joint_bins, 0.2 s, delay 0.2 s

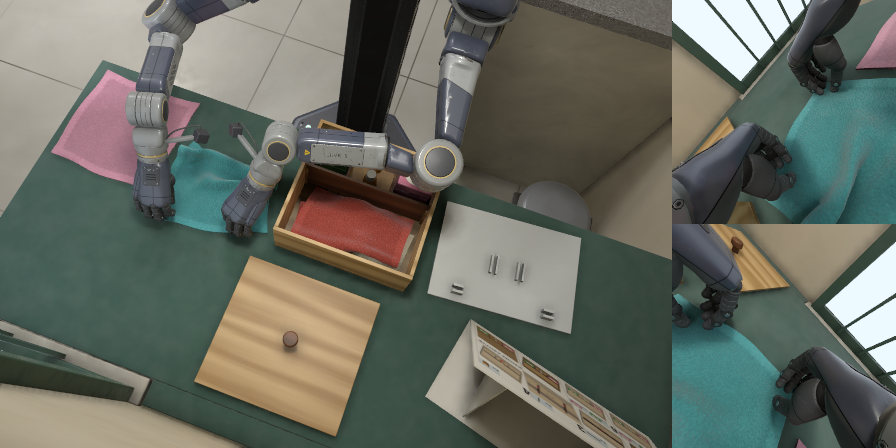R joints 62 57 -72 89 54 -67 2, 555 -290 18, 0 0 -100, 96 28 0, 10, tips 15 34 124, 21 59 125, 4 59 125, -12 61 121, -27 62 109. L joints -1 74 -87 75 42 -67 59, 526 -130 20, 0 0 -100, -92 40 0, 12, tips 15 -33 124, 21 -60 125, 4 -61 125, -13 -61 122, -27 -63 110. Torso joints 502. Base. Camera 896 139 1130, -36 -6 -93, -32 94 7

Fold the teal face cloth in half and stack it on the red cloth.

129 127 127 128 127 129 127 38 128 128 128 128 128 128 128 128 128 128 128 128 128 128 128 128 126 127 127 126 129 128 33 128 128 128 128 128 128 128 128 128 128 128 128 128 128 128 128 128 128 128
